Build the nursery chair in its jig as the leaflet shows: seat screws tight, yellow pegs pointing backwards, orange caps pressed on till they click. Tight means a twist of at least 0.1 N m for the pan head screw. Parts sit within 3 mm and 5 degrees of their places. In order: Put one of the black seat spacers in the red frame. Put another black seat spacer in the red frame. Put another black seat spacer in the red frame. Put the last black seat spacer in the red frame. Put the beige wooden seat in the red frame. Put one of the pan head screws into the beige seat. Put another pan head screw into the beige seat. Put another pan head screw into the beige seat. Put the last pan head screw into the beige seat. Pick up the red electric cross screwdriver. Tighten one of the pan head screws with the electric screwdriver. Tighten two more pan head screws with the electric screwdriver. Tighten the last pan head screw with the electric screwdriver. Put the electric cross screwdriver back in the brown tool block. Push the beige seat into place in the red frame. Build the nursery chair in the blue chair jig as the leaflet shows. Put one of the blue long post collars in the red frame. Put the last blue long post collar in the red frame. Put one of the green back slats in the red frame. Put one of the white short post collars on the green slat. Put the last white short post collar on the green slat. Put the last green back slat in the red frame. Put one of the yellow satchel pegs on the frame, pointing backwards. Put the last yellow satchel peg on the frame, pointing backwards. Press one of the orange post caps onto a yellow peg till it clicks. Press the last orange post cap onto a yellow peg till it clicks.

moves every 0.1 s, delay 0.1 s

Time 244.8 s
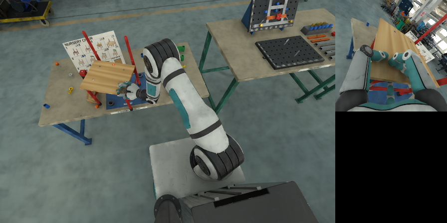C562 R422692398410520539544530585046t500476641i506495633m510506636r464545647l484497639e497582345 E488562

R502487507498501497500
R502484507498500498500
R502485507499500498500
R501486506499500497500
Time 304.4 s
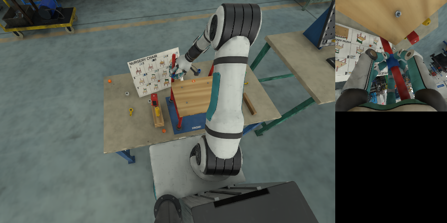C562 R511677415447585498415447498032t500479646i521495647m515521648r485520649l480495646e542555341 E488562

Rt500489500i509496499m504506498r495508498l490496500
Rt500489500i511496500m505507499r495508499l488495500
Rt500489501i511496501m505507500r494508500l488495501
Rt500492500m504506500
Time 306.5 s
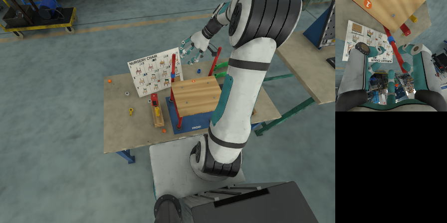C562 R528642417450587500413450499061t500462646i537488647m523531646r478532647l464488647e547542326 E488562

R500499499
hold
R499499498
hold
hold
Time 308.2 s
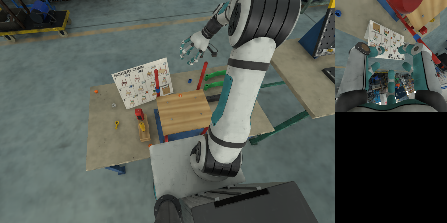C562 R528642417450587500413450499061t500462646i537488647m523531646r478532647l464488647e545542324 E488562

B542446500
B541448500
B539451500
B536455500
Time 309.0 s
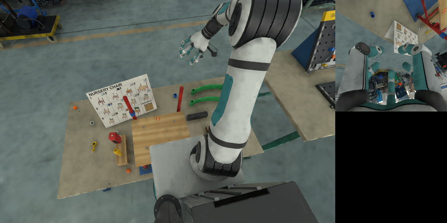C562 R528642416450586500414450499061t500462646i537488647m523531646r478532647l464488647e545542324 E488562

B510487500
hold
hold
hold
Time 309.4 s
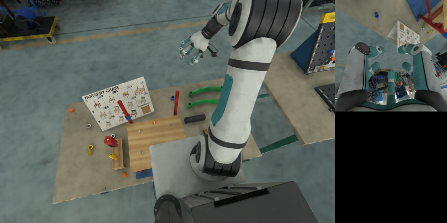C562 R528642416450586500414450499061t500462646i537488647m523531646r478532647l464488647e546542325 E488562

hold
hold
hold
hold
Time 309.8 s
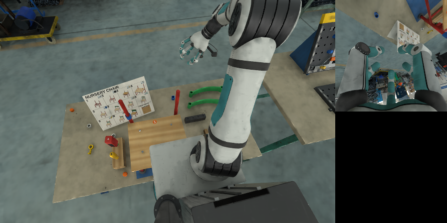C562 R528642417450587500413450499061t500462646i537488647m523531646r478532647l464488647e547542326 E488562

hold
R498507499500501499500
R496518500500501497500i499500500r500499500
R494531502500502495500
R492542502500503493500
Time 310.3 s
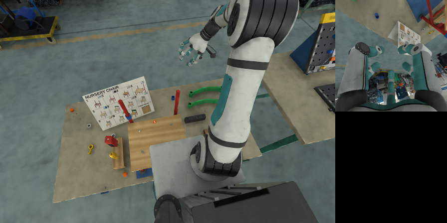C562 R527646417452588500412452500061t500462646i537488647m523531646r478532647l464488647e546543327 E488562

R490549501500503492500
R489551501500504491500i499500500m499499500l501500500
R490551501500504490500t500502500i496501499m498497499r503496499l504501499
R491551502500504490500t500505499i491503497m495493498r506492497l509503497
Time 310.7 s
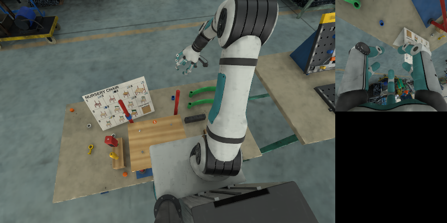C562 R523667418462592501408462505061t500462646i536488647m523531646r478531647l464488647e543549334 E488562

R490552502500505490500t500499500i499500500m499500500r501499500l501501500
R490552501500505490500t500500501i502499501m501501501l498500501
R491552500500504490500
R491551501499504490500
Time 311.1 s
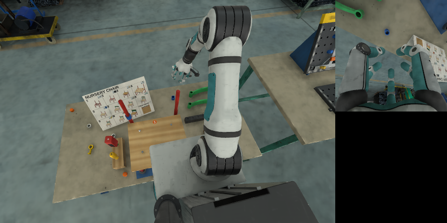C562 R519690419476597502403476511055t500463646i533489646m520528646r480528646l467490646e537558344 E488562

R491552501499504490500i501500500r499501500
R491552501499504491500l500499500
R491552501499504492500
R492552501500503493500
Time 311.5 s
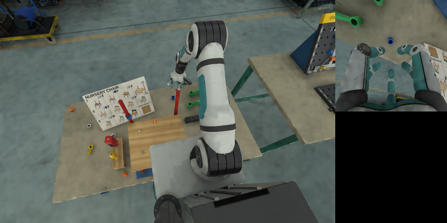C562 R516713420491600501402491517057t500464647i535489647m522529647r479529647l465489647e530573353 E488562

R493550500500502494500
R495545500500502496500l500501500
R497535500
R499523499
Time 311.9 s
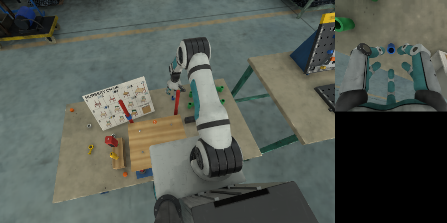C562 R513735420500600500402500521057t500464647i535489647m522529647r479529647l466488647e524591359 E488562

R500510499
R501502499
hold
hold
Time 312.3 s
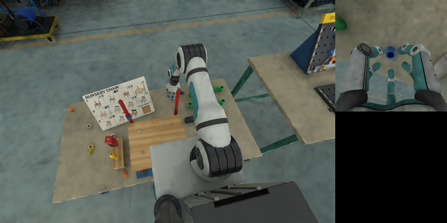C562 R512742420500600500402500521057t500464647i535489647m522529647r479529647l465489647e524597361 E488562

hold
hold
R502499500
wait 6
R501507498t500504500i497501500m498497500r502497500l504501500
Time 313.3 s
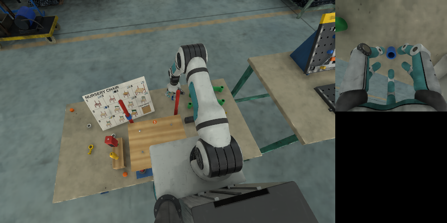C562 R512742421500600500402500521057t500464647i535489647m522529647r479529647l465489647e524597361 E488562

R501515498500500499500t500503499i497501499m498497499r502497499l504501499
R501520498t500507497i492503497m495493497r505493497l508502497
R501521499t500503500i498501500m499499500r501499500l502500500
R501517499t500503501i498501501m498498501r502498501l503501501
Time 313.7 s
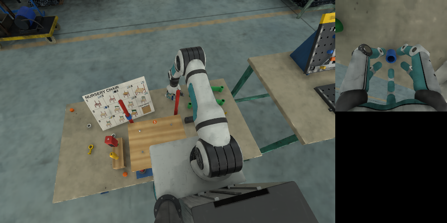C562 R512747420501600500402501521049t500468646i531490646m519526646r481526646l470490646e524601362 E488562

R501511499i499500502m499499502r501499502
Rt500504501i497501501m498497501r502497501l504501501
Rt500504500i496501500m497496500r503496500l504501500
R501499499t500503499i497501499m498497499r502497499l503501499
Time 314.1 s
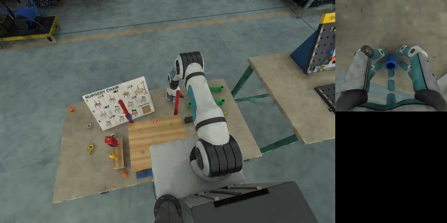C562 R512753420501600500402501521043t500471647i529491647m518524647r483524647l472491647e523607362 E488562

Rt500506498i492503497m495493497r505493497l508503497
Rt500503500i497501500m498498500r501498500l503501500
Rt500504501i497501501m498497501r502497501l503501501
Rt500503501i498500501m499498501l502501501
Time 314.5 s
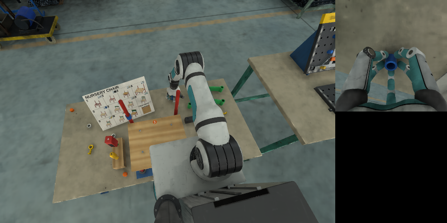C562 R513753420501600500402501521030t500477646i523493645m514519645r486519645l478493645e523606362 E488562

Rt500505500i496501500m498497500r502497500l504501500
Rt500506500i495501500m497496500r503496500l505502500
Rt500501500m499500500r503496500l505502500
Ri496501500r500500499l500500499
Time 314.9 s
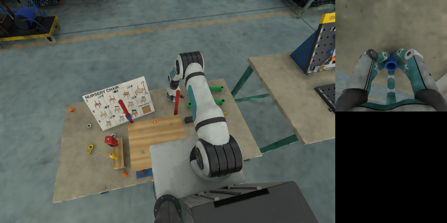C562 R513753420501600500402501521026t500480647i520493646m513517647r487518647l480494647e523606362 E488562

Rt500505497i496501498m496495497r503496497l505501497
Rt500509496i493503495m494491495r505492495l509502495
Rt500508497
hold
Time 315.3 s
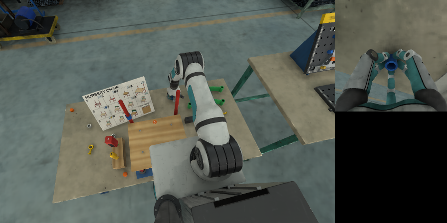C562 R513753420501600500402501521025t500481647i519494646m512517647r488517647l481494647e523606362 E488562

R501498499t500507497i493502497
R501491499l509502496
R501481498i493503497r505492496
R501468494m494492496
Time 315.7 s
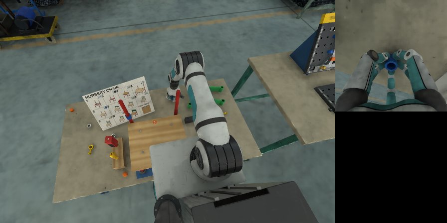C562 R513752420501600500402501521024t500481647i519494646m513517647r488517646l481494646e524605362 E488562

R502459488i492503496
R503453485499501500500t500508496
R503450482
R502450481499502500500
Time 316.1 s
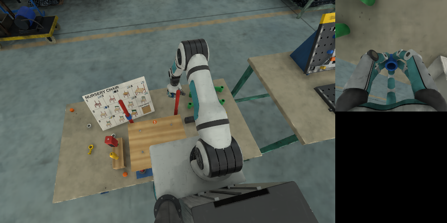C562 R513735416501600500402500522024t500481647i519494646m512516647r488517646l482494646e524589359 E488562

R501450481500503500500
R501450480500504500500
R501450479499504500500
R501451479499504500500
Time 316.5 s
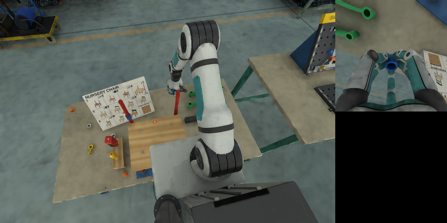C562 R514714408501600501403500526024t500482647i519494646m512517647r488517647l482494646e525568349 E488562

R500451479499504500500
R500451478499504500500
R500451478499504500500
R500451478499504500500
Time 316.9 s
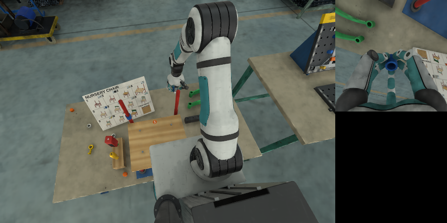C562 R513693399501600500405500531024t500482647i519494646m512517647r488517647l482494646e527551335 E488562

R500451478499504500500
R500452478500505500500i493504496m493492495r504491495
R500452477500505500500
R500452477499504500500
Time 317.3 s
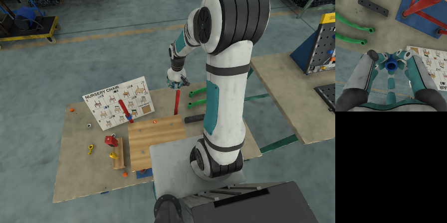C562 R513672389501600501407500538024t500482647i519494646m512517647r488517647l482494646e530538318 E488562

R500452477499504500500
R501452476499504500500
R501452475499504500500
R501453475499504500500
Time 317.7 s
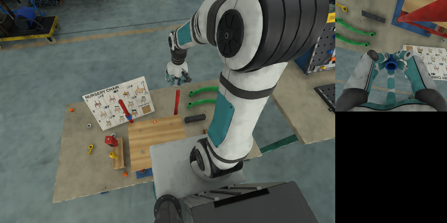C562 R513651379501600501410500543024t500482647i519494646m512517647r488517646l481494647e534529299 E488562

R500454474499504500500
R500457471499503500500
R501461469500503500500
R501474468
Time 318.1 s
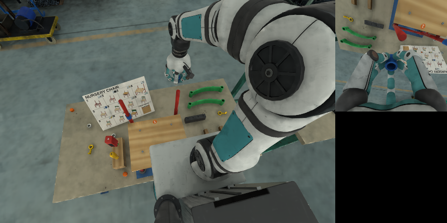C562 R512632368501600500412500548024t500482647i519494646m512517647r488517646l481494647e539526279 E488562

R501488470499501501500i493502497r506492496l509503496
R501501478
R501507486
R501506494
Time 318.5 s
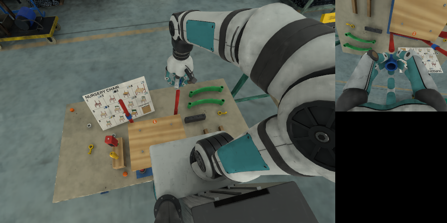C562 R512625356500600501414500550024t500482647i519494646m512517647r488517647l481494647e544527266 E488562

hold
hold
hold
hold
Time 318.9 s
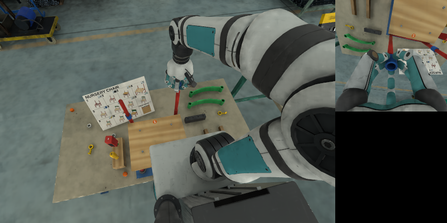C562 R512627354500600500414500550024t500482647i519494646m512517647r488517647l481494647e544527265 E488562

hold
R501500500
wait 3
R503505500
R504510500
R503511500
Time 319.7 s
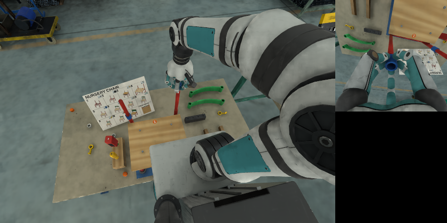C562 R513629354500600500414500550024t500482647i519494646m512517647r488517647l481494647e544527266 E488562

R502511500
R501511499
R501512500
R501514500499500501500
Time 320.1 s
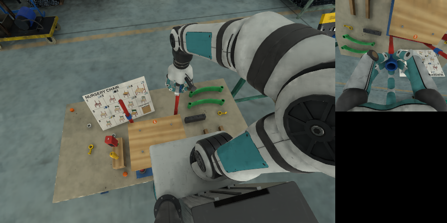C562 R513634354500600500414500550024t500482647i519494646m512517647r488517647l481494647e543527268 E488562

R502517500497500503500
R503517501493500508500
R503517502490500512500
R503517502488500514500
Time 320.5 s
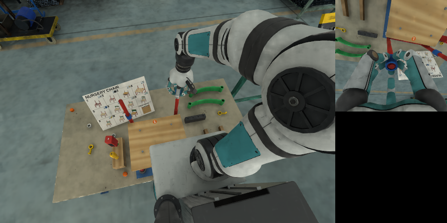C562 R513641354492599492414497550024t500482647i519494646m512517647r488517647l482494647e541526273 E488562

R503517502488500514500
R502517502488500514500t500507497i492504496m493491494r504491495
R502517501488500514500
R502519501488501514500
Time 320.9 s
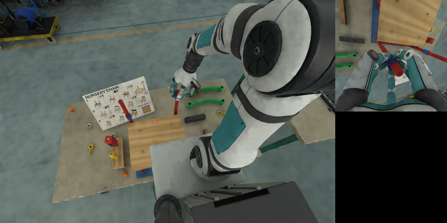C562 R514648355472593475415489552024t500482647i520494647m513517647r489517646l483495645e538527288 E488562

R501522500489501512500l506502498
R500528499493500508500
R500533499i489504493m491490493r502492497
R500536498
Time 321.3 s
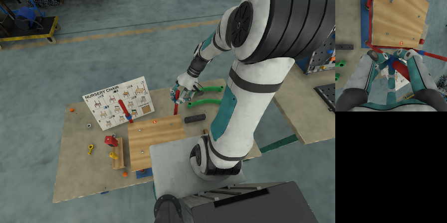C562 R514658355460584464417483554025t500482647i522493648m514518648r490517646l483495646e539531305 E488562

R499536498
R500532498
R500526498
R500518499
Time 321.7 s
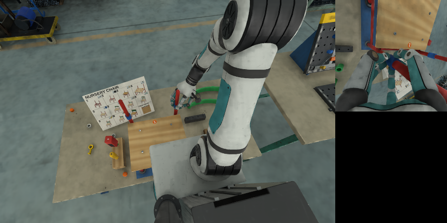C562 R514672355460584464417483554025t500482647i522493647m514519648r490517646l482495646e540536317 E488562

R500512499
R499506498t501506497i488505494m492488493r502493497l506501498
R499504498
hold
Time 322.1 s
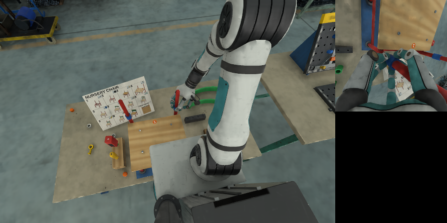C562 R514677355460584465417483554025t500482647i522493647m514518648r490516646l482494646e539539321 E488562

hold
R500499499500500500500
hold
R500500499t501506497i488506493r501494498
hold
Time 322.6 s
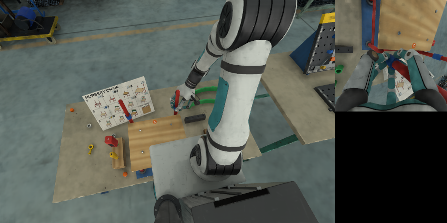C562 R514677355460585465417483554025t500481647i522493647m514518648r489516646l482494646e540538321 E488562

R501499499500500500500
hold
hold
hold
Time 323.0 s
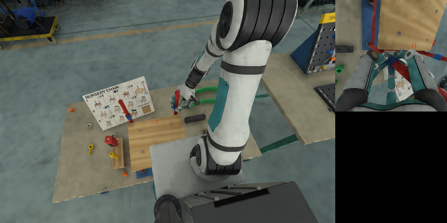C562 R514677355461585465417484554026t500481647i522493647m514519648r489517646l482494646e540538321 E488562

Rt501506497l505501498
Rt500503499i494503497m496494497r501497499l503500499
Rt500499500i501500500m501500500r500500501l501500500
Rr500501500l499500500
Rm500501500r499501500
R500500499t500499500i500500499m500501499l498500500
Rt500498499i501500499r498501499l498499500
Rt500494499i505498499m503504499r497504499l494498500
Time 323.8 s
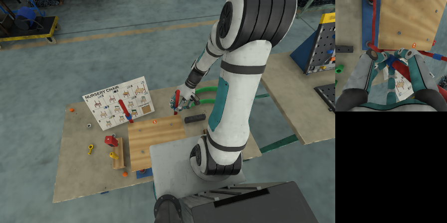C562 R514677355460585465417484554029t500480647i524493647m515520648r488518647l480494646e540538321 E488562

Rt500490499i508497499m504506499r494507500l490496500
Rt500489501i509497500m505507500r493509501l488496501
Rt500489501i510497500m505508500r492510501l488496501
Rt500491500i508497500m505507500r493508500l491497500
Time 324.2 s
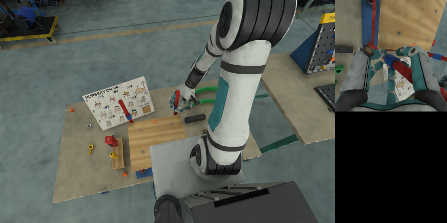C562 R514677355460585465417483554047t500469646i532490647m519526647r482525646l470490646e540538321 E488562

Ri505498500m503505500r496505500l494498500
Ri502499500
hold
R503495501499500501500
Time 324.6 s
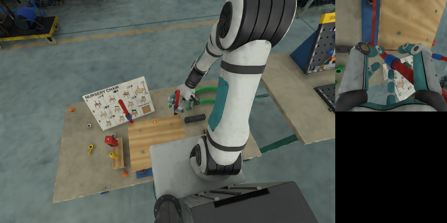C562 R514677355460585465417483554061t500462646i537488647m523532647r478531646l463488646e540538321 E488562

R506490503
R511480508
R515468512
R517463514
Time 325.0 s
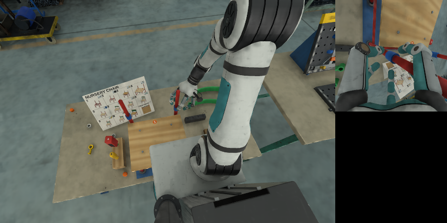C562 R517671357459584464418483554062t500462646i537488647m523532647r478531646l463488647e541537319 E488562

R517466513
R514476512
R511486510
R513496514
